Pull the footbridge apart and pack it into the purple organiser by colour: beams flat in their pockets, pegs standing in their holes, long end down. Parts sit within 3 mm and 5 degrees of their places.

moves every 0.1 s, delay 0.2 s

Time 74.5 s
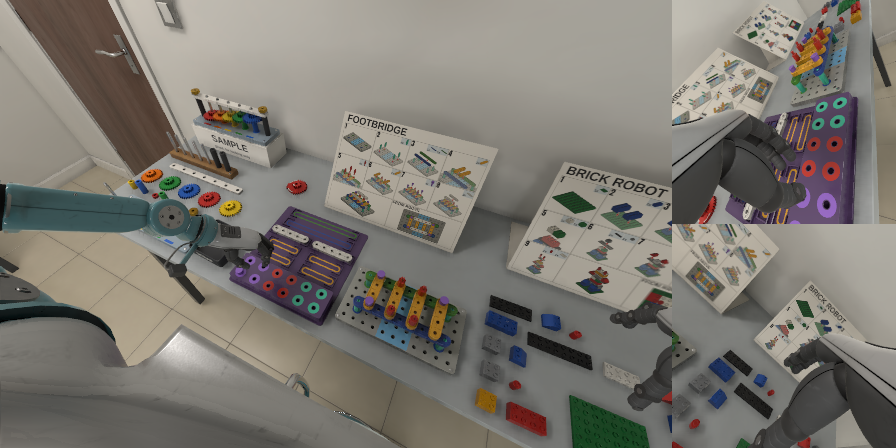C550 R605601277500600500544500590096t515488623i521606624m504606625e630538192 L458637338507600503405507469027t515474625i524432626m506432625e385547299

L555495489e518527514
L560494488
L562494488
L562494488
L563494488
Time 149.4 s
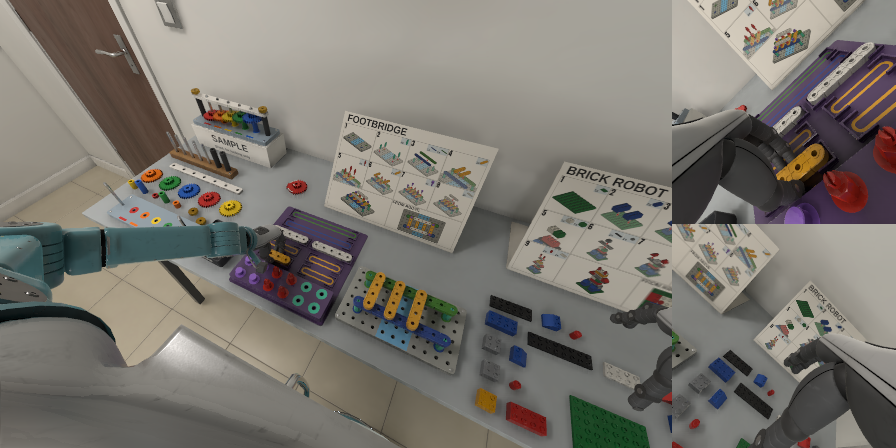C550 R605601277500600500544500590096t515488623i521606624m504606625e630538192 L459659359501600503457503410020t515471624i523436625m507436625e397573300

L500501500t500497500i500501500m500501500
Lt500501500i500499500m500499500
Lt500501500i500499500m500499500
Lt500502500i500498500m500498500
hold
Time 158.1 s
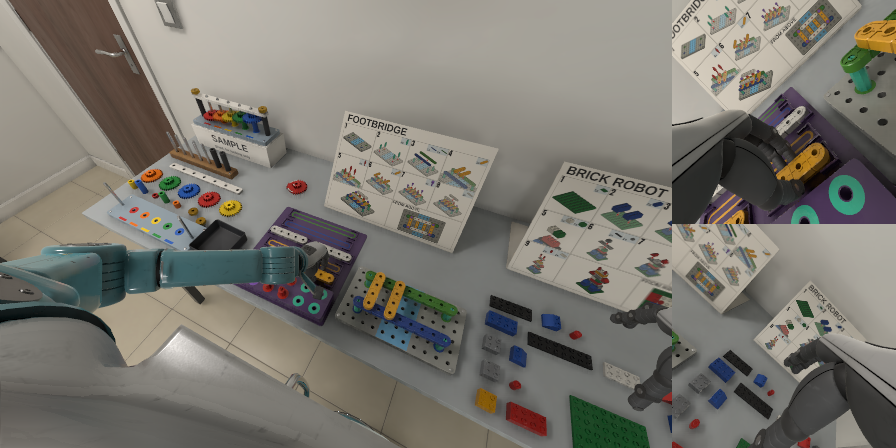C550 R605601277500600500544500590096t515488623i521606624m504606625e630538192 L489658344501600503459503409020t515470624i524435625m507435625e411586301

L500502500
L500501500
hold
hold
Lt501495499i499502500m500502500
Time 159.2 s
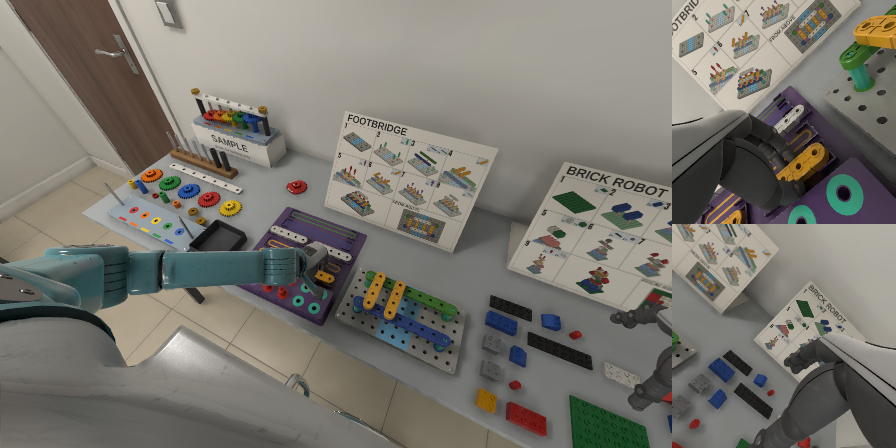C550 R605601277500600500544500590096t515488623i521606624m504606625e630538192 L489659344501600503459503409023t515471624i524434625m507433625e412586301

Li500501500
Lm500501500
Lt500503500
hold
hold
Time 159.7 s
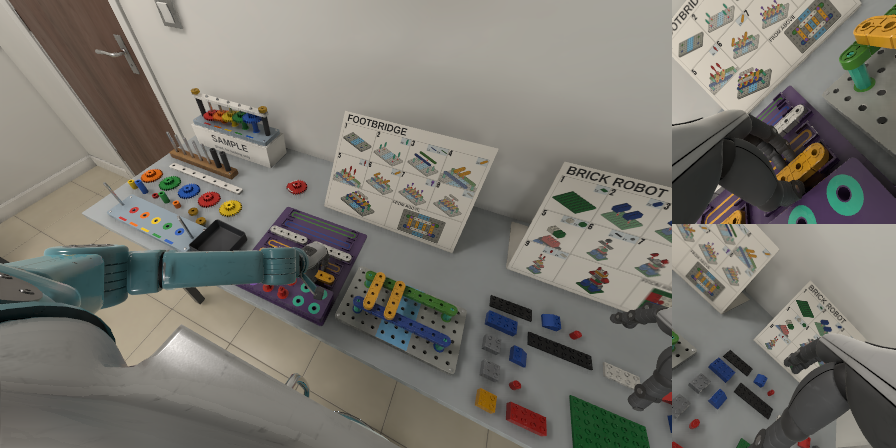C550 R605601277500600500544500590096t515488623i521606624m504606625e630538192 L489659344501600502458503409023t515471624i524434625m507433625e412586301

L499495500
L499487500t500503501
L504476498501503500500
L511468495501510500500t500501500i500499500m500499500
L520468491500519500500
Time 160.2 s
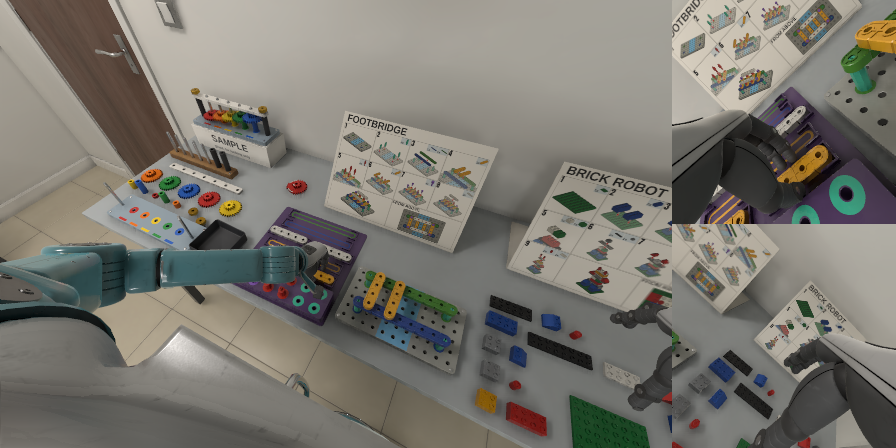C550 R605601277500600500544500590096t515488623i521606624m504606625e630538192 L489655344501600502458503409026t515474624i524434625m507433625e410585302

L528473486500527500500
L533478483500533500500e507484520
L532483484500535500500
L531487485499535500500
L530489485499535500500i500499500
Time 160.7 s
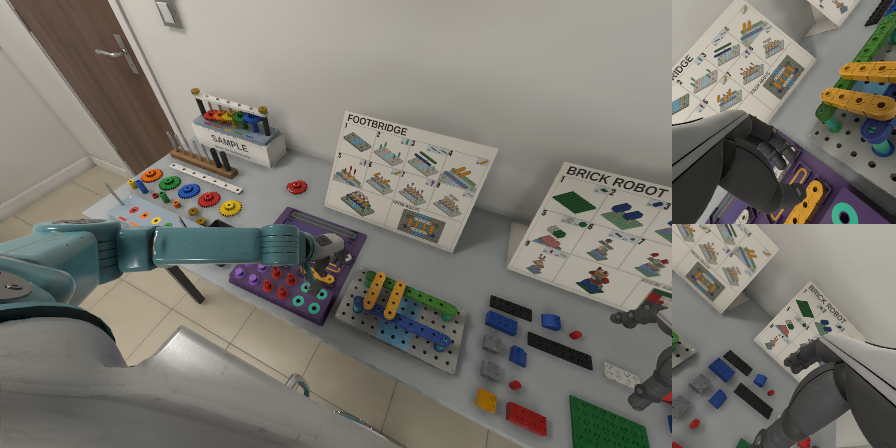C550 R605601277500600500544500590096t515488623i521606624m504606625e630538192 L502641337502600503423503436027t515475624i524433625m507433625e412577311

L530488485500535500500
L531488484500536500500
L532489484499536500500
L534490483499535500500
L536494481500533500500
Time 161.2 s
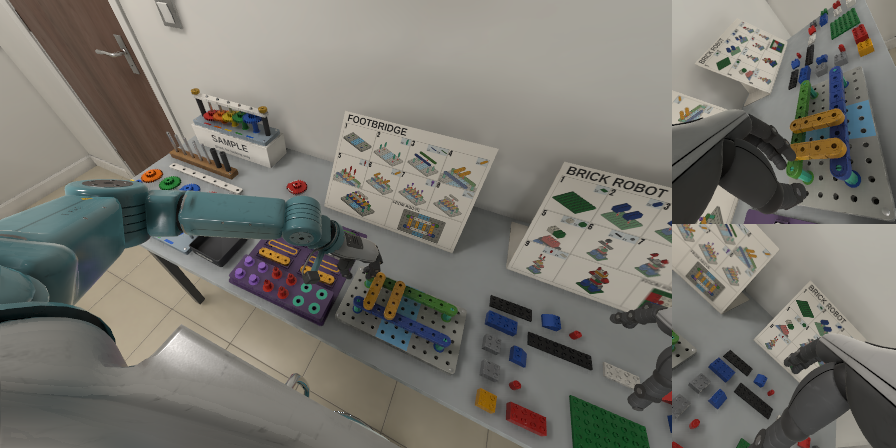C550 R605601277500600500544500590096t515488623i521606624m504606625e630538192 L518635329502600501400503495027t515475624i524432625m507433625e426570323

L537500480500530500500
L530508484499522500500
L516515491499511499500
L505515497500503499500
hold
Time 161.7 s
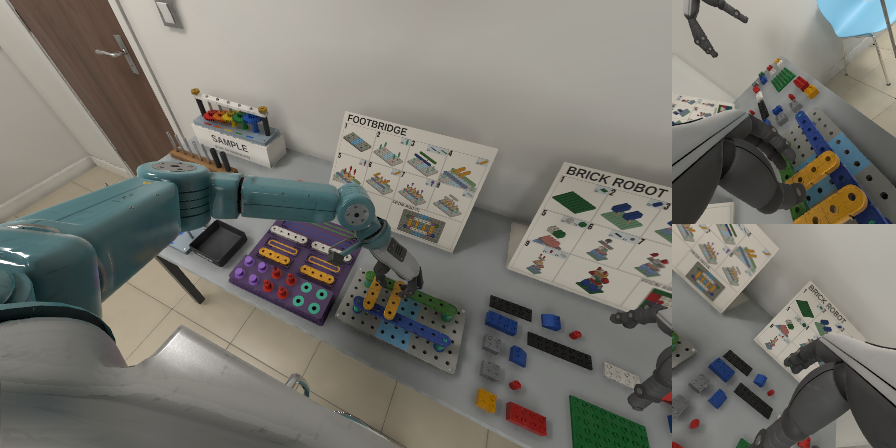C550 R605601277500600500544500590096t515488623i521606624m504606625e630538192 L535635320502600498410503543027t515475624i524432625m507433625e445571325

hold
L500500500
hold
L500503500t500502500i500498500m500498500
L499508499500501500500
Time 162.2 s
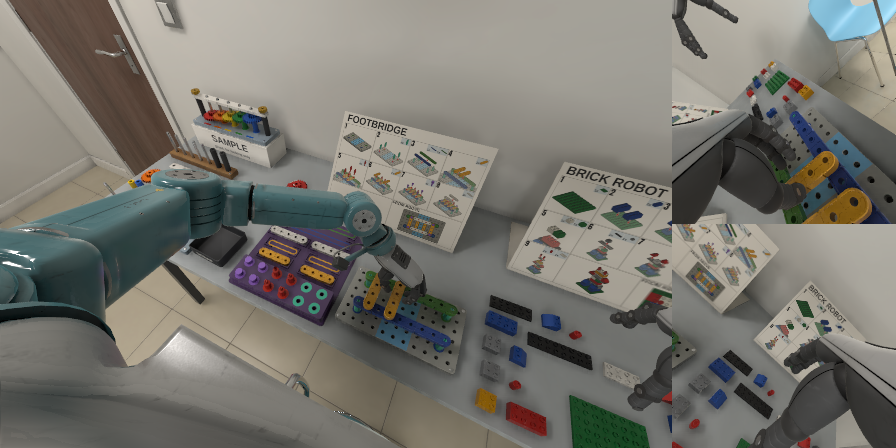C550 R605601277500600500544500590096t515488623i521606624m504606625e630538192 L536638320503600499410503544027t515475624i524432625m507433625e446573325

L499512499
L500513499
L500510500
L500507500
L500504500
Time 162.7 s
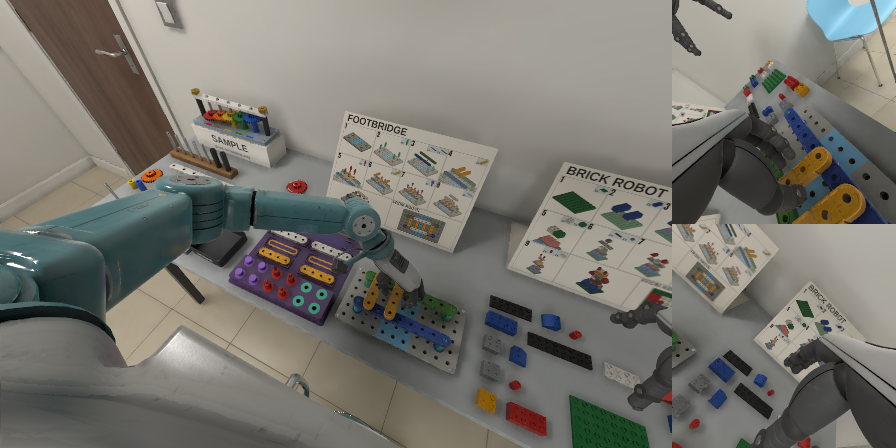C550 R605601277500600500544500590096t515488623i521606624m504606625e630538192 L536643319503600499411503545031t515476624i524430625m507431625e447575323

hold
hold
hold
Lt500495500i500505500m500505500
hold
Li499505500
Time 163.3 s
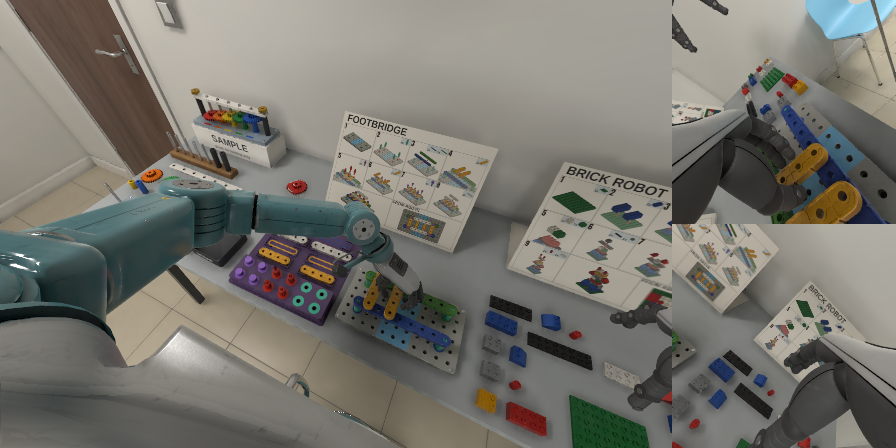C550 R605601277500600500544500590096t515488623i521606624m504606625e630538192 L536644319503600499411503545027t515474624i524432625m507433625e447576323

Lt500496500i499506500m500505500
Lt500501500m500502500
Lt501498499i500501499
Lt501493498i500501499m499501499
Lt501488497i500502498m499503498
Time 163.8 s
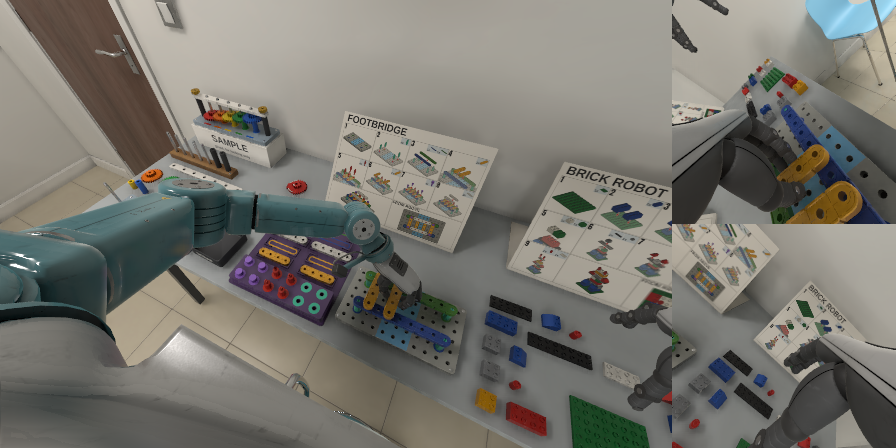C550 R605601277500600500544500590096t515488623i521606624m504606625e630538192 L536644319503600499411503545022t515474624i524437626m507436625e447576323

L500497500i499504499
L500491500i499505499m500504498
L495484504500498500500e492489507
L486480510500494500500
L473483518500487500500
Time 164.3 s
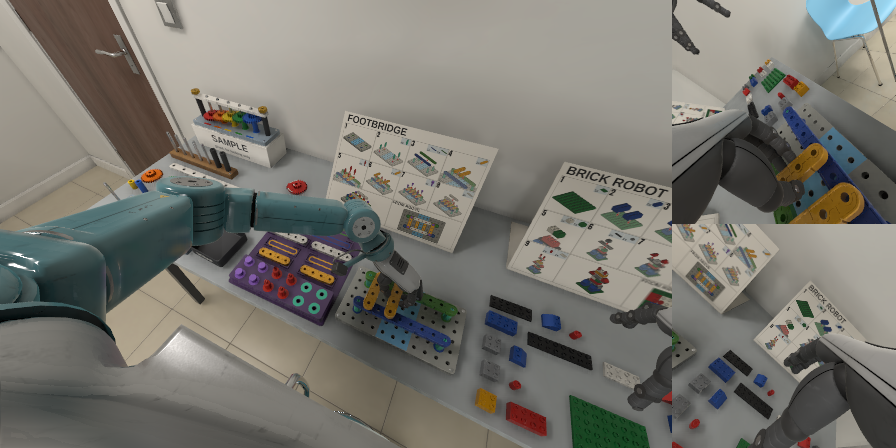C550 R605601277500600500544500590096t515488623i521606624m504606625e630538192 L535641320503600499410503544020t515471624i524436625m506436625e445573324

L459491527500479500500
L450500532500472500500
L449505534500468500500
L451507532499466500500
L453507531500465500500
